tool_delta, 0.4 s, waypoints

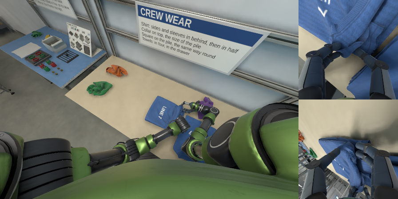R 314 836 390, -54 78 32, 57 61 -55, 38, tips 0 -29 145, 12 26 147, -12 26 147. L 195 836 204, -32 93 19, 94 34 -7, 36, tips 0 27 145, 12 -26 146, -12 -26 146. Base. Head -6 60. Camera 1693, 0 87 49, 100 0 0

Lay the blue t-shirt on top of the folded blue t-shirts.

R500501483487503501497t500501500i500499500m500499500 L497505484494497500499t500500500i500500500m500500500 B500500500 E499500
